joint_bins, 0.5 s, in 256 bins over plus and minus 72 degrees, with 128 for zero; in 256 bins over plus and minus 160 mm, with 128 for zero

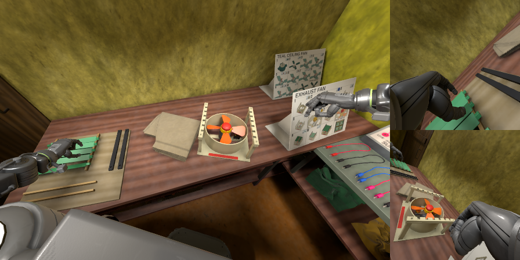R joints 93 63 -92 79 134 -56 -49, 580 -283 1083, 6 30 -95, 58 77 27, 0, tips 18 37 68, 15 40 104, 5 36 63, -8 34 56, -18 32 50. L joints 88 122 -122 110 -20 -7 103, 322 586 912, 36 12 -92, -88 -27 -38, 17, tips 12 -18 105, 13 -60 105, 5 -36 63, -8 -34 56, -18 -33 50. Torso joints 747. Base. Head 14 49. Camera 128 20 1415, 64 16 -75, 24 -97 0

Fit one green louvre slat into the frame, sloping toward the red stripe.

128 128 128 128 128 128 128 0 128 128 128 128 128 128 128 128 128 128 128 128 128 128 128 162 138 113 95 122 151 118 55 128 128 128 128 128 128 128 128 128 128 128 128 128 128 128 128 128 128 128 128 128
